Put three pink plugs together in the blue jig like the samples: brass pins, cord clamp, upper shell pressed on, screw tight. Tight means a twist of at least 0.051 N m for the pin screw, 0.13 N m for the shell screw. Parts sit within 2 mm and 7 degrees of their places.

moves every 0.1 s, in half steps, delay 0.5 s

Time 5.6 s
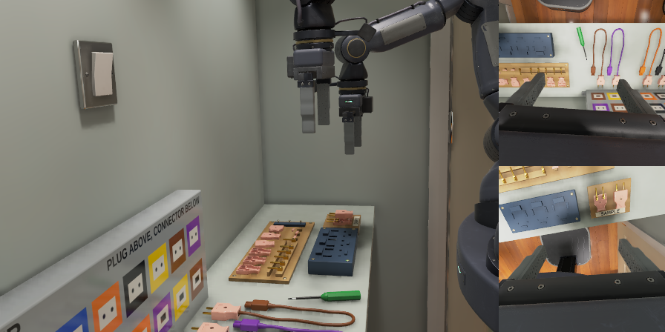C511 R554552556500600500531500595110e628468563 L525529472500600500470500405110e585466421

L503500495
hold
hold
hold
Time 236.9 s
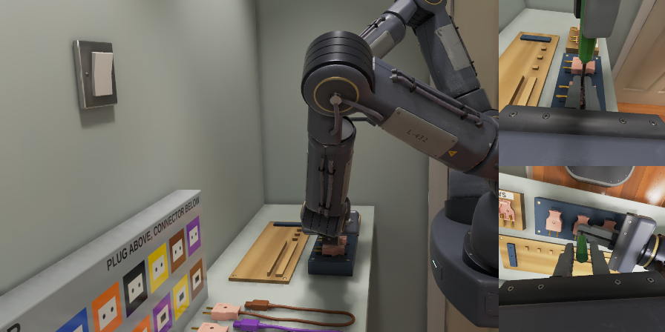C511 R544570526500600500513500401024e601469559 L544592528522540589597500476004e531505429

R502502500500548500500
R502504500500592500500e503494477
R502504500500614500500
R502504500500616500500
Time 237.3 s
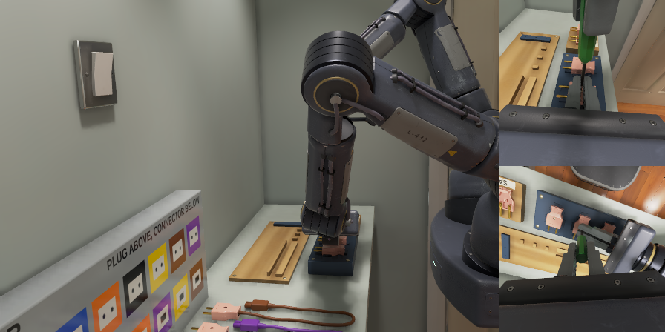C511 R544570526500600500515500401015e601469559 L544592528522540589597500476004e531505429

R502504500500620500500
R502504500498622500500 L502498502
R504504499498620500500
R504504499500620500500e505494468
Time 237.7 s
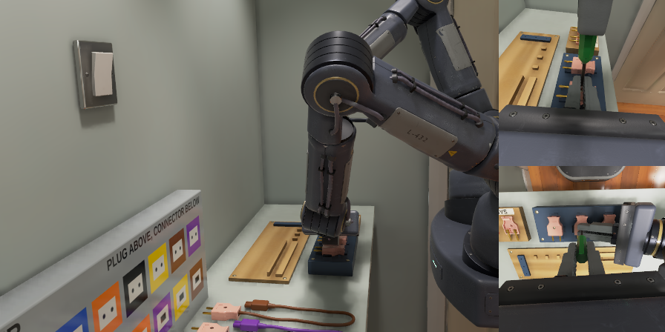C511 R544570526500600500462500407015e602468556 L544592528522540589597500476004e531505429

R502504500500620500500 L502496500
R502504500500620500500
R502504500498622500500
R502504500498618500500
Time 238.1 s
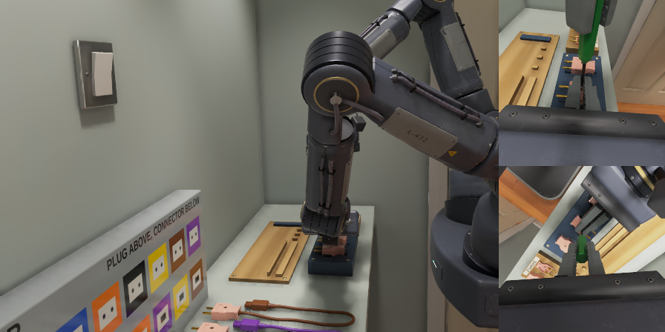C511 R544570526500600500405500468015e603467551 L544592528522540589597500476004e531505429

R502504500500622500500e503496460 L502498500
R502504498500618502500
R502504498500620502500
R502504500500620502500
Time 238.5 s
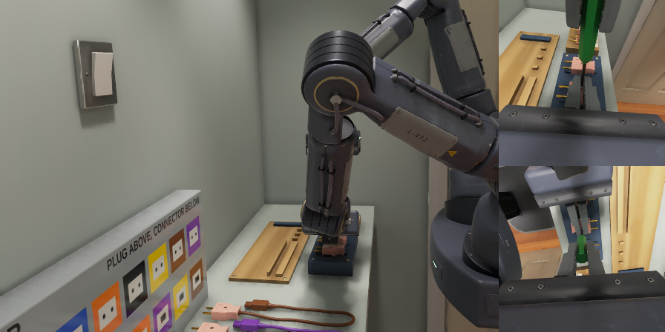C511 R544570526500600500414500551015e605466545 L544592528522540589597500476004e531505429

R502504500498620500500
R502504500500620502500e503502450
R502504500500618502500
R502504500500618502500
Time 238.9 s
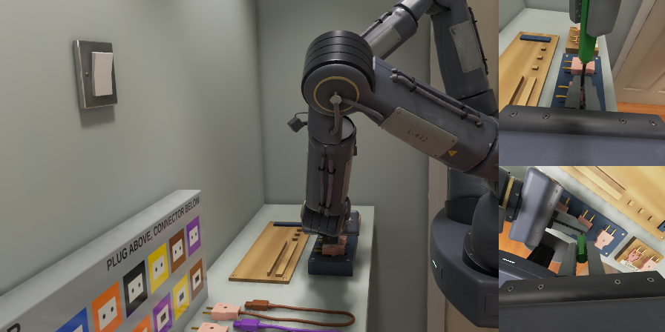C511 R544570526500600500483500599015e606465538 L544592528522540589597500476004e531505429

R502504500500618500500e503512440
R502504500500620500500
R502504500500620502500
R502504502500620502500
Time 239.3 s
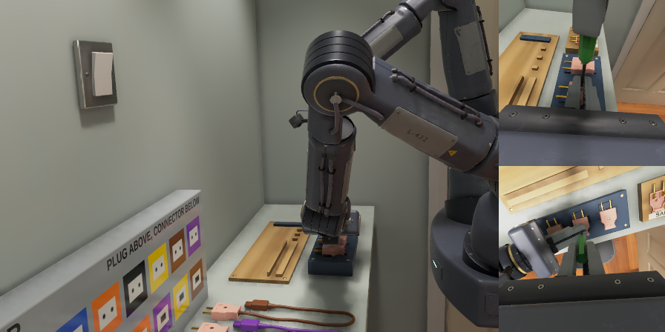C511 R544570526500600500564500577015e607465529 L544592528522540589597500476004e531505429

R502504502500618500500
R502504502500622500500
R502504500502620500500e495534423
R502504500502618500500
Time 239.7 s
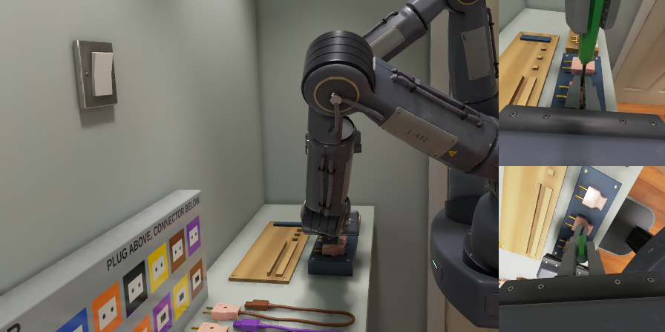C511 R544570526500600500600500502015e608467517 L544592528522540589597500476004e531505429

R502504500500622500500
R502504502500614500500
R502504500500572500500
R502504500500530500500
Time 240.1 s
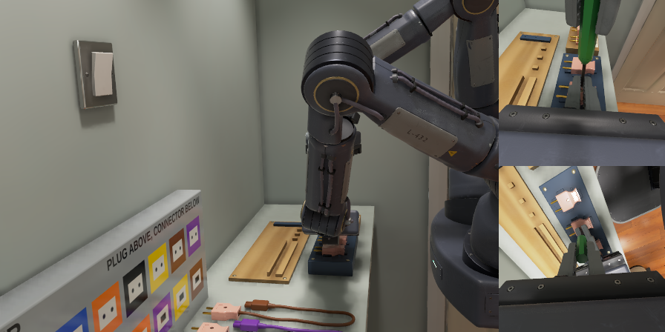C511 R544570526500600499568500426015e608472504 L544592528522540589597500476004e531505429

hold
hold
R504504501500490500500
R504504501500482500510 L502500500
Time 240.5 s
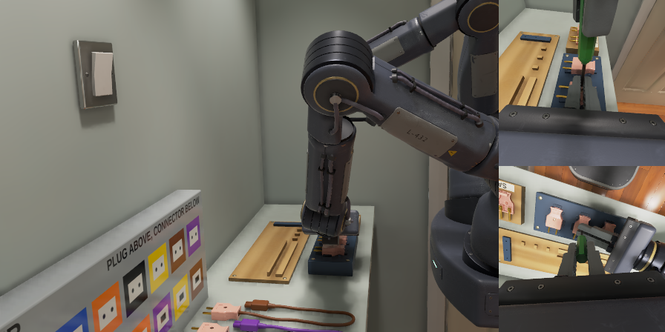C511 R544570526500600500502500400015e607479492 L544592528522540589597500476004e531505429

R504504501500486500509
hold
hold
R502500502500492500500 L502502500
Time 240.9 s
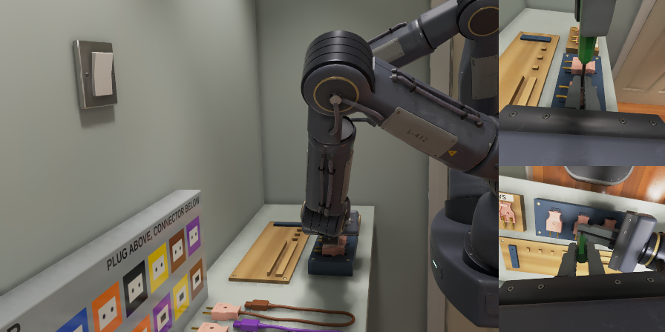C511 R544570526500600500501500400015e607479492 L544592528522540589597500476004e531505429

R502496500500450500500
R502494500500406500500
R500494502500382500500
R502498502500378500500e502468563
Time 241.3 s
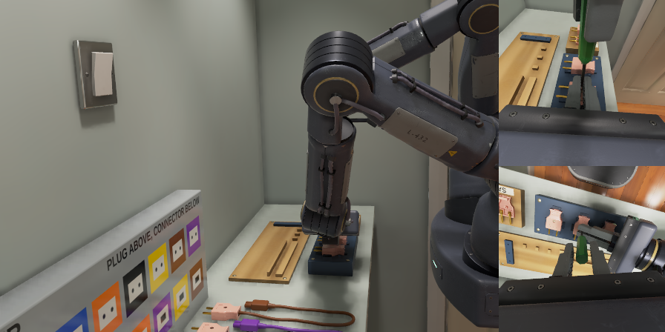C511 R544571526500600500507500400024e607479493 L544592528522540589597500476004e531505429

R502498502500378500500
R502498500500378500500
R502498500498378500500
R502500500500380500500
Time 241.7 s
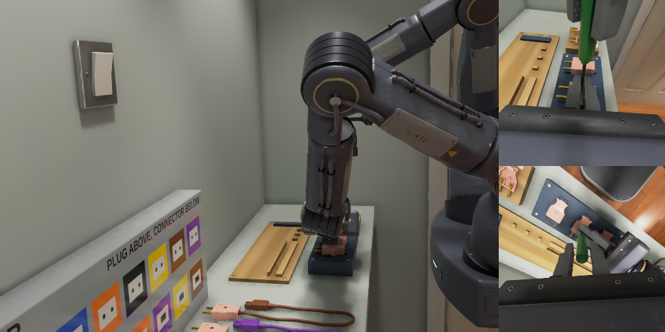C511 R544570526500600500560500420024e608473502 L544592528522540589597500476004e531506429

R502500502500380500500
R502498500500380500500e493492553
R502498502500380500500
R502498500500378500500
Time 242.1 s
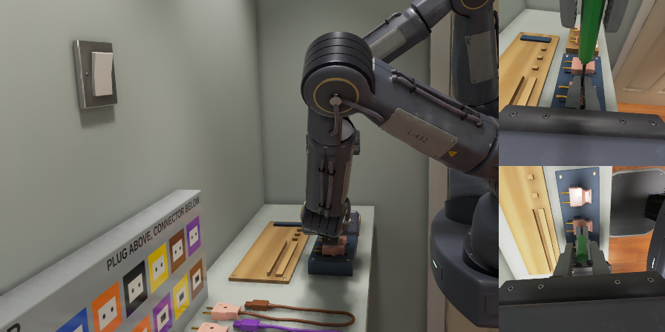C511 R544570526500600500600500498024e608467516 L544592528522539589597500476004e531506429

R502500500500378500500
R502500500500380500500
R502500502500380500500e491500535
R502498502500376500500
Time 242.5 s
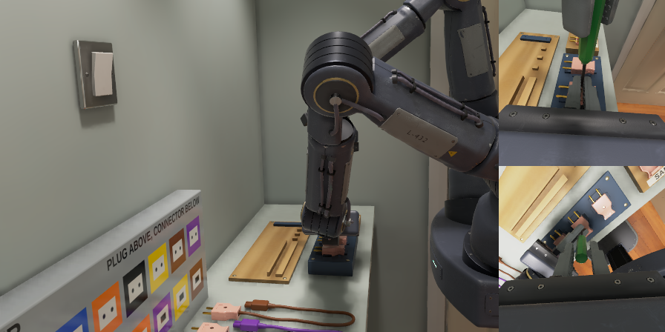C511 R544570526500600500565500576024e608465528 L544592528522540589597500476004e531505429

R502498500500380500500
R502498500500376500500
R502500500500376500500
R502500500500380500500
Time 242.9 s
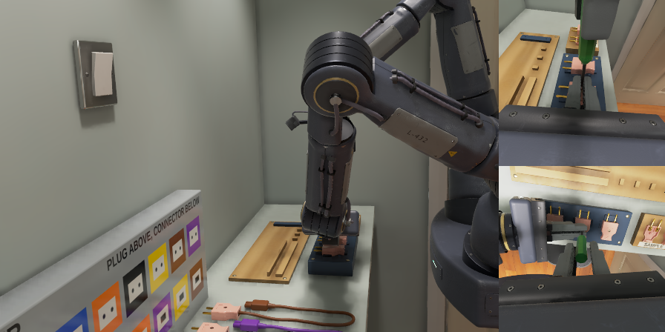C511 R544570526500600500481500598024e606465538 L544592528522540589597500476004e531505429

R502498500500378500500e495504524
R502498500500378500500
R502498500500376500500
R502500502500378502500
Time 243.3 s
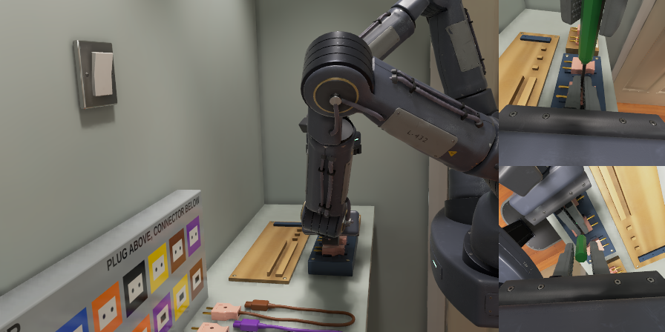C511 R544570526500600500411500546024e604465546 L544592528522540589597500476004e531505429

R502500502500378502500
R502500500500378500500
R502498500500376500500e492506518
R502498500500386500476
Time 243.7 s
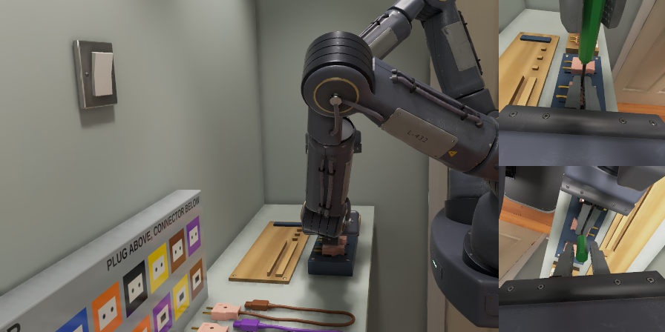C511 R544570526500600500408500460024e603467551 L544592528522540589597500476004e531505429

R502498500500426500500
R502500500
hold
hold
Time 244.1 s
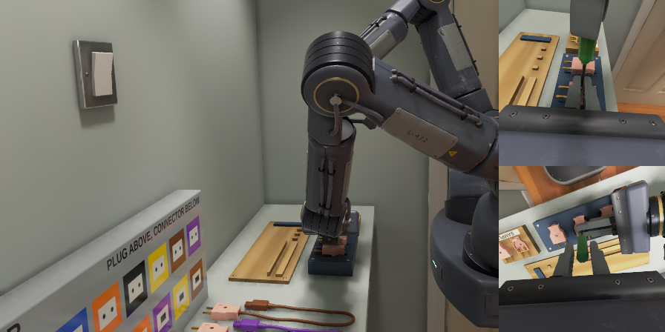C511 R544570526500600500473500404024e602468556 L544592528522540589597500476004e531505429

hold
R502500500500508500500
R502502500500550500500
R502504500500594500500
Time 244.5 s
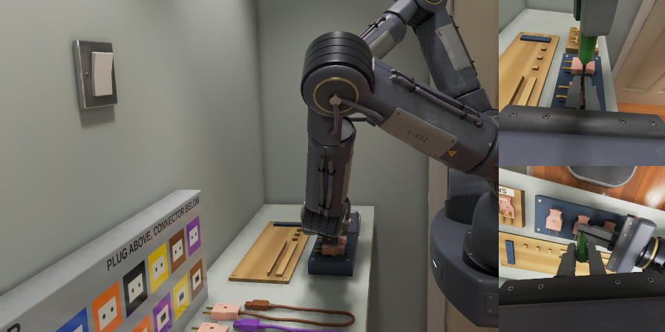C511 R544570526500600500506500400015e601468558 L544592528522540589597500476004e531505429

R502504500500620500500
R502504500500626500500 L502500500
R502504500500626500500e506494470
R502504500500626500500 L502498500
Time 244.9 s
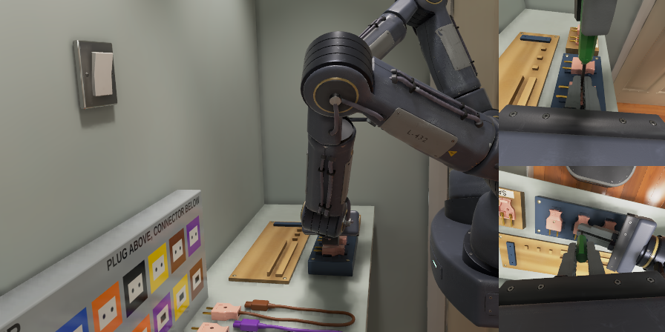C511 R544570526500600500492500400015e601468557 L544592528522540589597500476004e531505429

R502504500500628500500
R502504500498626500500
R504504499498628502500
R504506499500626502500e504494462
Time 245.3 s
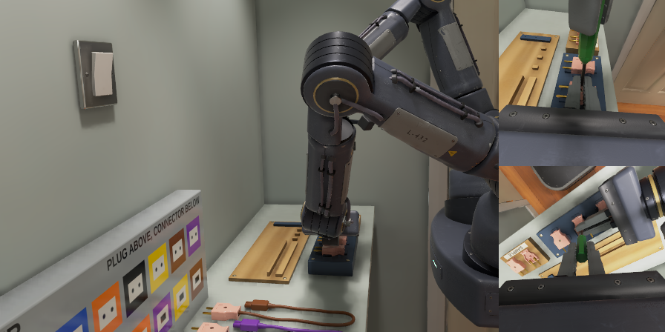C511 R544570526500600500419500442015e603467552 L544592528522540589597500476004e531505429

R502504500500626500500 L502496500
R502504500500624500500
R502506500500628500500
R502506500500624500500e505500456
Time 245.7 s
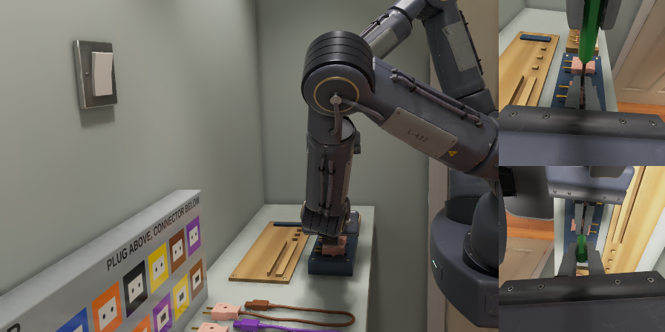C511 R544570526500600500404500527015e604466547 L544592528522540589597500476004e531505429

R502506500500624502500
R502506500500624502500
R502504500500626502500
R502504500500624500500e502506444
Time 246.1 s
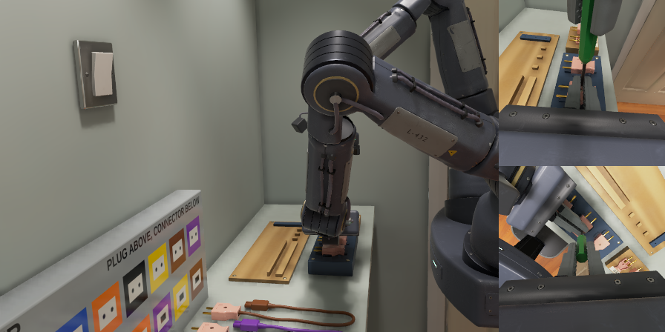C511 R544570526500600500463500593015e605465540 L544592528522540589597500476004e531505429

R502506500500626502500
R502506500500626502500
R502504502500624502500
R502504502500626500500e499520431
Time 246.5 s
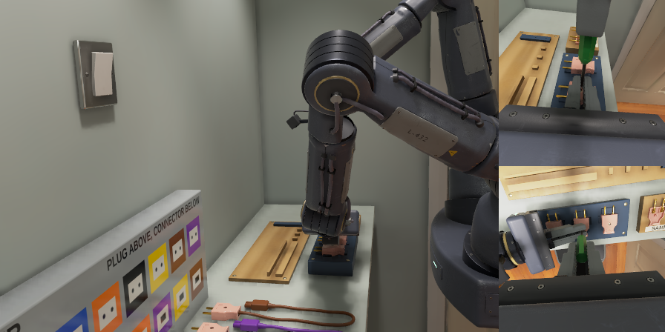C511 R544570526500600500549500587015e607465531 L544592528522540589597500476004e531505429

R502504502500626500500
R502504500500626500500
R502504500502624502500
R502504500502624500500
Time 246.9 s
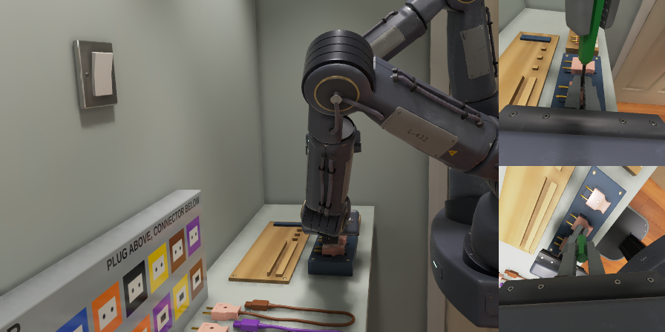C511 R544570526500600500599500516015e608467519 L544592528522540589597500476004e531505429

R502504500500624500500
R502504502500616500500
R504504499500576502500
R502504500500530502500
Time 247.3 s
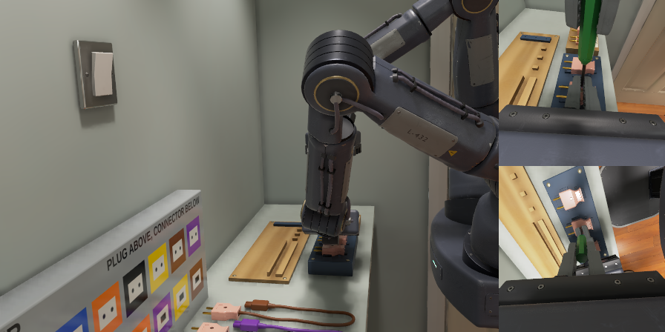C511 R544570526500600500574500433015e608472504 L544592528522540589597500476004e531505429

R502504500500506500500
hold
R502504500500502500500
hold
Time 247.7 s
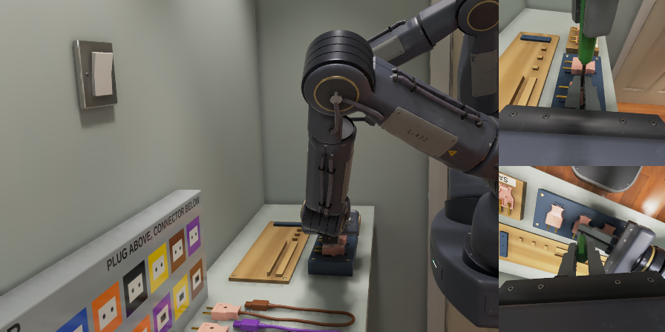C511 R544570526500600500508500400015e607479493 L544592528522540589597500476004e531505429

hold
R502504502500490500500e496502499 L502500502
R502504502500482500510 L502502502
R502504502498486500509
hold
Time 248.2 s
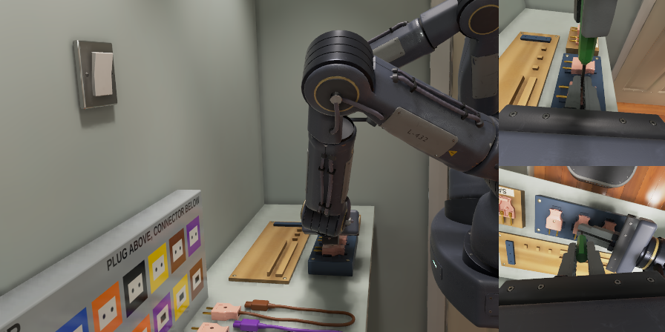C511 R544570526500600500505500400015e607479492 L544592528522540589597500476004e531505429

hold
hold
hold
hold
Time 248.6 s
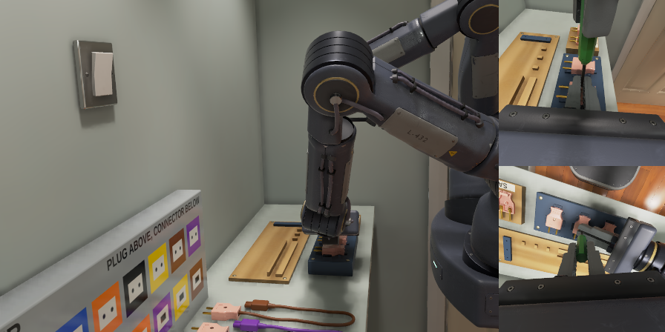C511 R544570526500600500513500401015e607479493 L544592528522540589597500476004e531505429

hold
L502502500
hold
R502498500500492500500
R502496500500450500500
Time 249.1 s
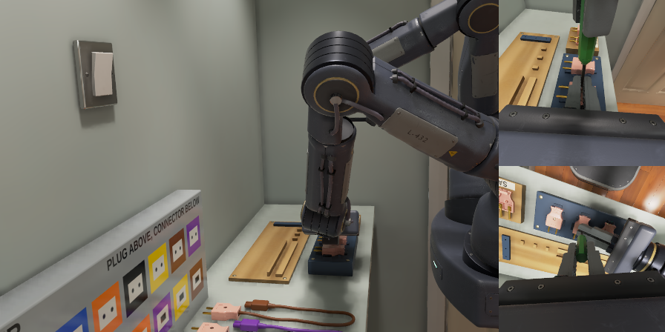C511 R544570526500600500514500401017e607479493 L544592528522540589597500476004e531505429

R502494502500406500500
R502496502500382500500
R502498502500380502500
R502498502500376500500
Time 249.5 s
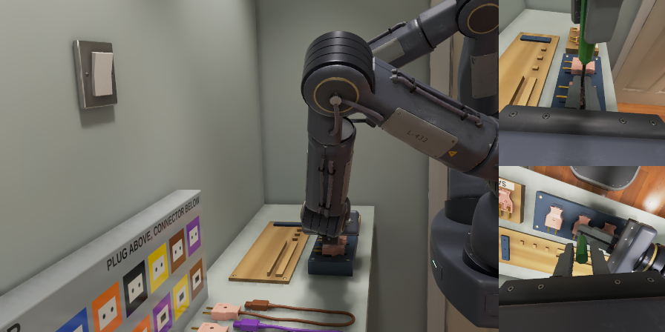C511 R544571526500600500516500401024e607479494 L544592528522540589597500476004e531505429

R502498500500378500500
R502498500500376500500
R502498502500376500500e497484560
R502500502500380500500
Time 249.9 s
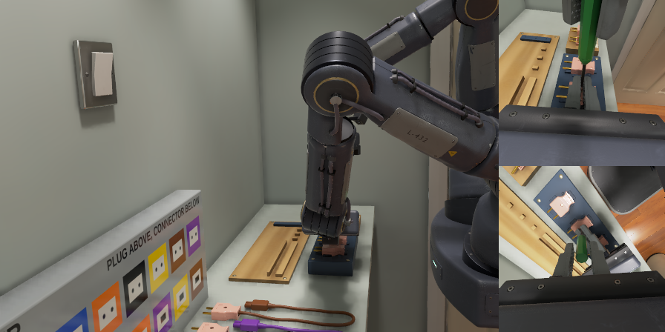C511 R544570526500600500580500441024e608471506 L544592528522540589597500476004e531505429

R502500500500380500500
R502498500500378500500
R502498502500380500500
R502498502500378500500e491498543
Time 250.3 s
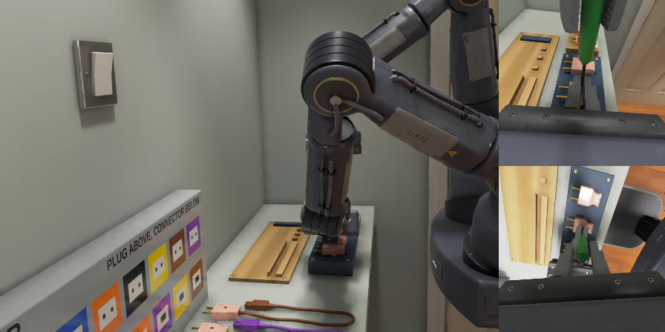C511 R544570526500600500596500526024e608466520 L544592528522540589597500476004e531505429

R502500500500378500500
R502500500500376500500
R502500500500376500500
R502498500500376500500
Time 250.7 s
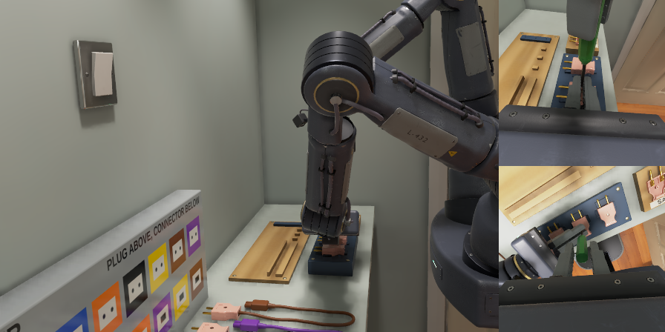C511 R544570526500600500541500591024e607465532 L544592528522540589597500476004e531505429

R502498500500376500500
R502500502500380500500e493504524
R504500501500378500500
R504498499500376500500
